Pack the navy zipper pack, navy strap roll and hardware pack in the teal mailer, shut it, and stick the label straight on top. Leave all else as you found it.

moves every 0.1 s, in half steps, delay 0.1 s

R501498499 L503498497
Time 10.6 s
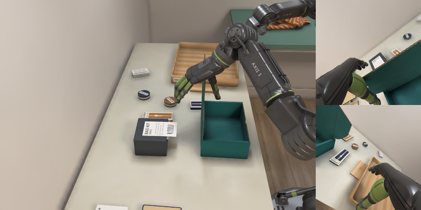C536 R574654542501600500400500508096t515488623i521606624m504606625r487607622l472604602e669608571 L527630440501600500600499491096t515512623i521394624m504394625r487393622l472396602e581614375

L501492483
L498482456
L499478428
R502496496 L501480407
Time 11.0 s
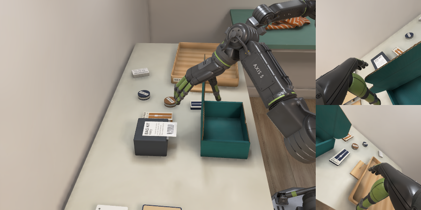C536 R574654543501600500400501508096t515488623i521606624m504606625r487607622l472604602e669608571 L526628434501600500600499491096t515512623i521394624m504394625r487393622l472396602e581614373

L510500398
L521524402
L529540408e533534409
L533546409
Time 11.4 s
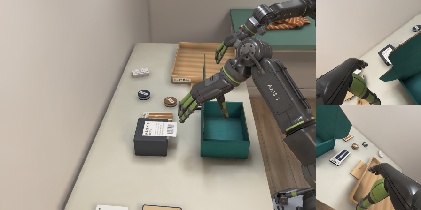C536 R574654542501600500400501508096t515488623i521606624m504606625r487607622l472604602e669608571 L530631411500600500600500491096t515512623i521394624m504394625r487393622l472396602e588620351

L533544409500500500500
L531540406
L525534412
L518526429
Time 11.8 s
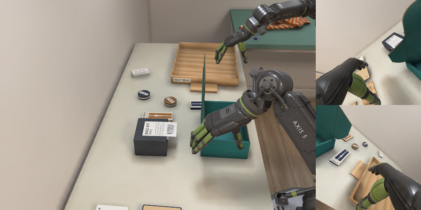C536 R574654542501600500400501508096t515488623i521606624m504606625r487607622l472604602e669608571 L536641391500600500600500492096t515512623i521394624m504394625r487393622l472396602e599628333

L510514455
L505506482
L500500497
hold
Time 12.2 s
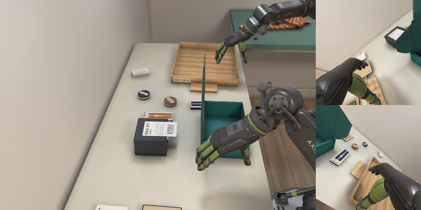C536 R575654542501600500400501508096t515488623i521606624m504606625r487607622l472604602e669608571 L538643385500600500600500491096t515512623i521394624m504394625r487393622l472396602e603630329

hold
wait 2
L501496499
hold
hold
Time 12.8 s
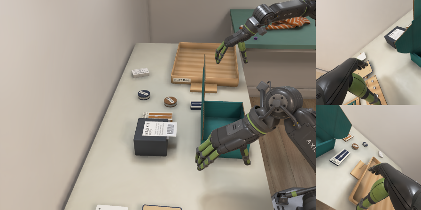C536 R575654542501600500400501508096t515488623i521606624m504606625r487607622l472604602e669608571 L538642385500600500600500492096t515512623i521394624m504394625r487393622l472396602e603630329

hold
R501498499
R502498493496502501500
R501496486489504502500
R498494477479504503500e504506502
R498492469470506506500e508506500
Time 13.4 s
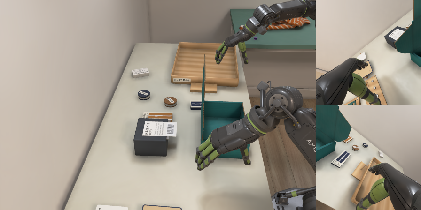C536 R574654540499600494401500510096t515488623i521606624m504606625r487607622l472604602e669609572 L538642385500600500600500492096t515512623i521394624m504394625r487393622l472396602e603630329

R497486462462510506500e508512503
R496480452453512505500e508518506
R494472446446514506500e508520506
R494464443437516506500e511522506
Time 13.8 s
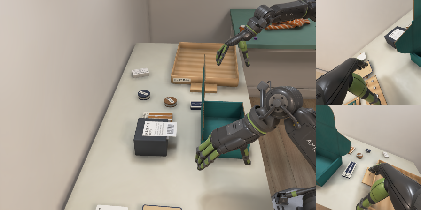C536 R573650529494593464402501518096t515488623i521606624m504606625r487607622l472604602e671611572 L538642385500600500600500492096t515512623i521394624m504394625r487393622l472396602e603630329

R492452442429518503500e510526507
R491438443422518501500e508530509
R488426449414520501500e505534509
R488414457407522496500e504532507
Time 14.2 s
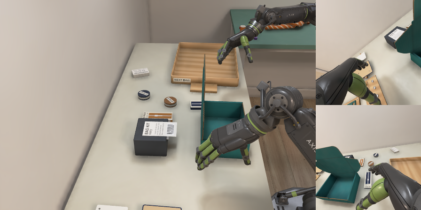C536 R570635514482553417406515529096t515488623i521606624m504606625r487607622l472604602e673618574 L538642385500600500600500492096t515512623i521394624m504394625r487393622l472396602e603630329

R488406470400520492500e501536507
R486400485394518489500e498538507
R483400502390516484500
R481406520386514477500
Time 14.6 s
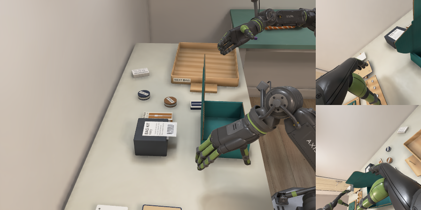C536 R567611510470481406413545519096t515488623i521606624m504606625r487607622l472604602e673626576 L538642385500600500600500492096t515512623i521394624m504394625r487393622l472396602e603630329

R477414537382512473500
R473430550380510470500
R468452557380506464500
R462476559380502458500
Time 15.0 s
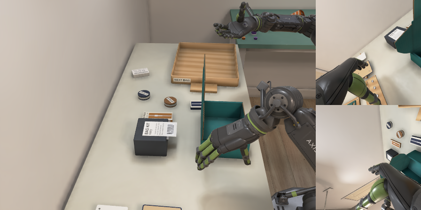C536 R560594522451424456427562473096t515488623i521606624m504606625r487607622l472604602e669634577 L538642385500600500600500492096t515512623i521394624m504394625r487393622l472396602e603630329

R458502555382498454500
R457526542384496451500
R456550527386496447500e463524499 Le501500501
R461570508390496443500e462514500
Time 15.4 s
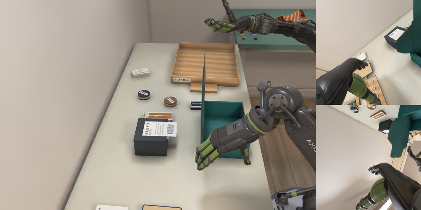C536 R550598534427434515446544428096t515488623i521606624m504606625r487607622l472604602e664639577 L538642385500600500600500492096t515512623i521394624m504394625r487393622l472396602e603630329

R469580487399496441500e460510498
R479590468405496435500e460508498 Le503498497
R492590459411498433500e461502496
R503588459415506431500e458498493
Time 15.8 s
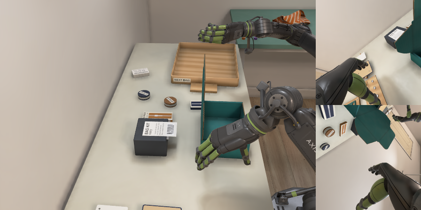C536 R543619531409498541459502409096t515488623i521606624m504606625r487607622l472604602e655641576 L538642385500600500600500492096t515512623i521394624m504394625r487393622l472396602e603630329

R511574474422518430500e459494494
R516550494430526436500e463486493
R518528511439534442500e468484494
R522512521445538450500e473486495
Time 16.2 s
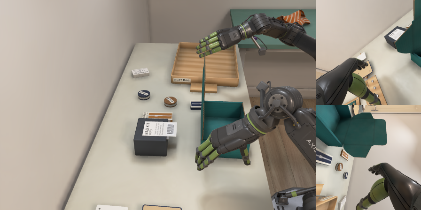C536 R546636527431562536440478423096t515488623i521606624m504606625r487607622l472604602e646640574 L538642385500600500600500492096t515512623i521394624m504394625r487393622l472396602e603630329

R525502524454540456500e473488495
R527496521461538460500e478484493 Le500500500
R531492515465534465500e483482494
R531490510469530469500
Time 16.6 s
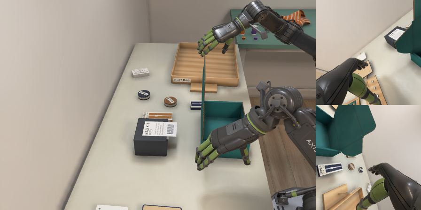C536 R553638531465591525414480452096t515488623i521606624m504606625r487607622l472604602e641636573 L538642385500600500600500492096t515512623i521394624m504394625r487393622l472396602e603630329

R529488508474528472500
R530486505478524474500
R525488501482520478500
R523488501487516482500
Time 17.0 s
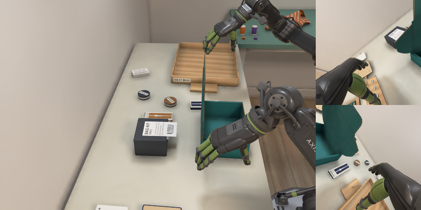C536 R561636532491599509403494475096t515488623i521606624m504606625r487607622l472604602e637633571 L538642385500600500600500492096t515512623i521394624m504394625r487393622l472396602e603630329

R518488502491512487500
R514492501493508490500
R507494499495506494500
R504496499499502499500
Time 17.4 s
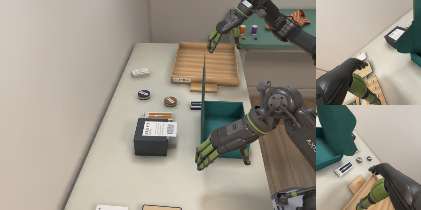C536 R564634532500600504402500482096t515488623i521606624m504606625r487607622l472604602e636632571 L538642385500600500600500492096t515512623i521394624m504394625r487393622l472396602e603630329

hold
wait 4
R503496500
hold
hold
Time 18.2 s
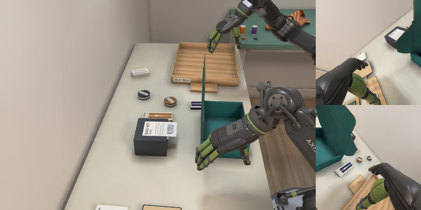C536 R564634533500600504402500482096t515488623i521606624m504606625r487607622l472604602e636632571 L538642385500600500600500492096t515512623i521394624m504394625r487393622l472396602e603630329

hold
R505514487503486500500t500509501i500491501m500491500r500491500l500493504
R510530475504470502500t500512501i500488501m500488500r500488500l500491505
R511546465506456503500t500514501i500487500m500488500r500488500l501491504
R512554459506446503500t500505501i500499500m500499500r500494500e521520508
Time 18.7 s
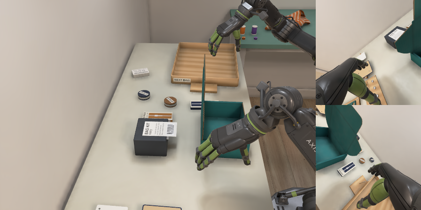C536 R565637530499600506404501472086t515496624i521597626m504598625r488599622l472599605e637633571 L538642385500600500600500492096t515512623i521394624m504394625r487393622l472396602e603630329

R510558455507444505500t500520500i500490501m500494500r500495500l500496502e517516506
R509556454505444506500t500504500i500496500m500498500
R506556451505442506500t501519499i500487500m500493500l500498501
R499556452505442506500t500492499i500502499m500498500
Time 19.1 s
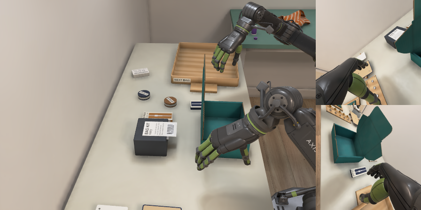C536 R566652519492599509427500431063t515511625i521587626m504591625r488590622l472592608e639639572 L538642385500600500600500492096t515512623i521394624m504394625r487393622l472396602e603630329

R488556454504442507500
R476554459503444506500
R470554465503444506500t500496500
R469554472502444509500i500501500
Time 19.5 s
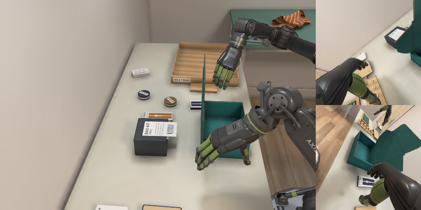C536 R562664510484598506463500407069t515505624i521588625m504589625r488590622l472591608e632645569 L538642385500600500600500492096t515512623i521394624m504394625r487393622l472396602e603630329

R471546480500452508500
R476536489500464506500
R487518495501480504500
hold
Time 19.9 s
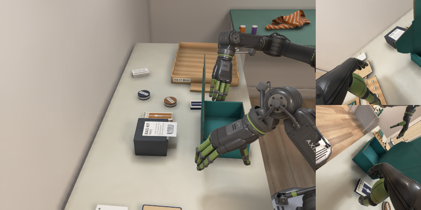C536 R556674506478598501495499400069t515505625i521589625m504589625r488590622l472591608e625650565 L538643385500600500600500492096t515512623i521394624m504394625r487393622l472396602e603630329

hold
hold
hold
hold
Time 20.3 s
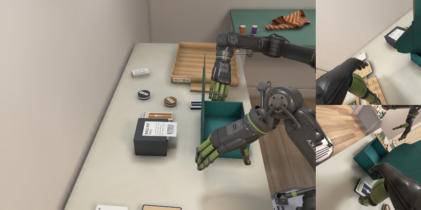C536 R556674506478597501496500400069t515505625i521589625m504589625r488590622l472591608e625649565 L538642385500600500600500492096t515512623i521394624m504394625r487393622l472396602e603630329

R492520500
R484540501
R483544499
R489534500t500504500i500494500m500495500r500495500l500495501
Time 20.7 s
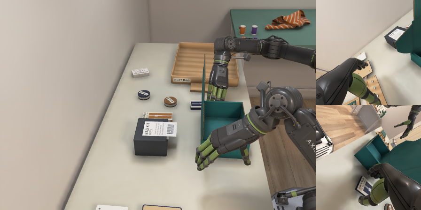C536 R554680506478597501496500400069t515505625i521589625m504589625r488590622l472591608e625651564 L538642385500600500600500492096t515512623i521394624m504394625r487393622l472396602e603630329

R494524500e499502499
R497512500t500504500i500494500m500495500r500495500l500495500
R499506501t500504500i500494500m500495500r500495500l500496500
Rt500504500m500495500r500495500l500496500
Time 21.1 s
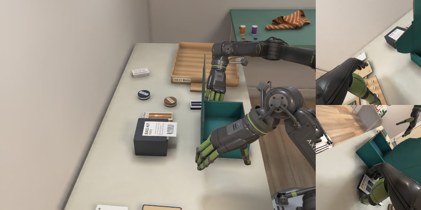C536 R552684505477597500496499400060t515509625i521584625m504584625r488585622l473585609e624653564 L538642385500600500600500492096t515512623i521394624m504394625r487393622l472396602e603630329

Rt500504500m500495500r500495500l500496500
Rt500504500i500494501m500495500r500495500l500496500
Rt500504500m500495500r500495500l500496500
Rt500504500i500495500m500495500r500495500l500496500
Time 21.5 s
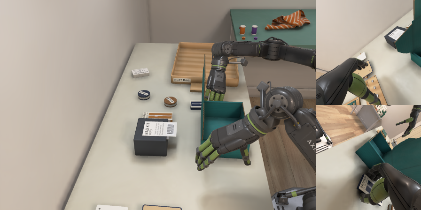C536 R552684505477597500496499400051t515513625i521582626m504577626r488577622l472579609e624653563 L538642385500600500600500492096t515512623i521394624m504394625r487393622l472396602e603630329

R501506504t500499500i500500499m500499500r500495500l500496500
Rt500504499i500498499r500498500l500498500
Rt500509499i500495500m500498499
Rt501513499i500492500m500496499
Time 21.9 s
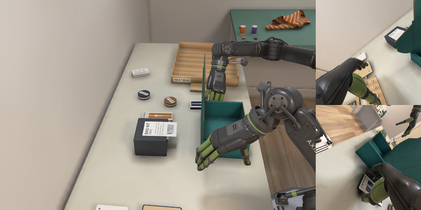C536 R552684505477597500496499400050t515514624i521583625m504577626r488573622l472576609e624653563 L538642385500600500600500492096t515512623i521394624m504394625r487393622l472396602e603630329

Rt500511499m500495499
Rt500511498i500491499m500491498r500498500l500498500
R504502504501502499500m500489498r500497500
R513482505501514499500i500493500l500498500
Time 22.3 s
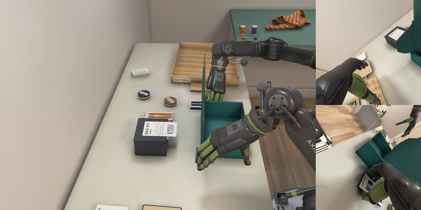C536 R552684505477597500496499400045t516518624i521579625m504577626r488573622l472575609e624653563 L538642385500600500600500492096t515512623i521394624m504394625r487393622l472396602e603630329

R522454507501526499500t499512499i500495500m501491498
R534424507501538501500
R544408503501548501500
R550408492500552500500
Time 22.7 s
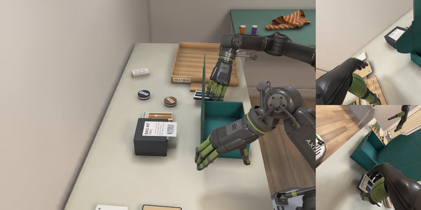C536 R557673507478597506473500404045t515516625i521577625m504576626r488571622l472573609e629649567 L538642385500600500600500491096t515512623i521394624m504394625r487393622l472396602e603630329

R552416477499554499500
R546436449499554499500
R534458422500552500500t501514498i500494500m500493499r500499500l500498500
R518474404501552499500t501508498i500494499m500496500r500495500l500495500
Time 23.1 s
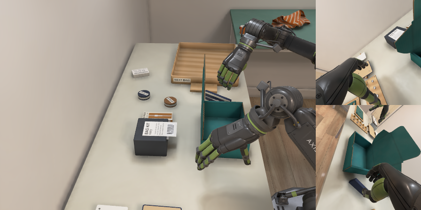C536 R567657500482597514438500422028t515528623i521574625m505568624r488571622l472573609e631641569 L538642385500600500600500492096t515512623i521394624m504394625r487393622l472396602e603630329

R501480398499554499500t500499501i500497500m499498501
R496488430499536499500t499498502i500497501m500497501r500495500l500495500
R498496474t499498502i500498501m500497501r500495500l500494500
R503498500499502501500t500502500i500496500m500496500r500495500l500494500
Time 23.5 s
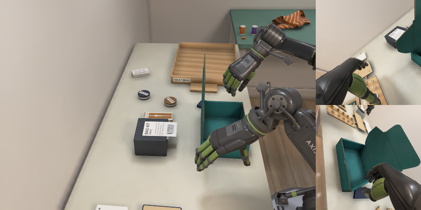C536 R568654483488597519417500444022t515529624i521569626m504565625r488564622l472566609e612635556 L537643385500600500600500492096t515512623i521394624m504394625r487393622l472396602e603630329

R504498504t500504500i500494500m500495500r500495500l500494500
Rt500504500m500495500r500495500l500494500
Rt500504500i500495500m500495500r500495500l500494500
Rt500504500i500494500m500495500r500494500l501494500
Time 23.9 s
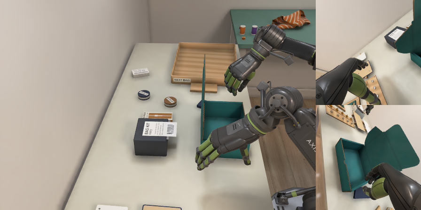C536 R568653483487597518417499444013t515533624i521563626m504559625r488559622l472559609e612635556 L538642385500600500600500492096t515512623i521394624m504394625r487393622l472396602e603630329

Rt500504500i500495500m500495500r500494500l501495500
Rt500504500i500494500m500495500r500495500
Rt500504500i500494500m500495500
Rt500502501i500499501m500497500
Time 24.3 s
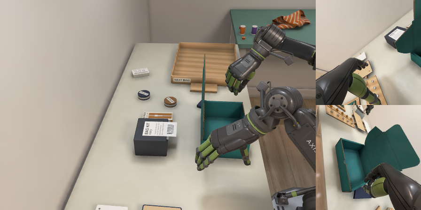C536 R568654483487597518417499444001t515538624i521555626m504552625r488552622l473553610e612635556 L538642385500600500600500492096t515512623i521394624m504394625r487393622l472396602e603630329

Rt499485503i501519502m499510502r499504501l499500500
Rt500459500i501549497m499538502r498523503l496511502
Rt499439489i500565485m499563492r498553498l492535499
Rt499446483i499550481m501561483r498562488l496558485
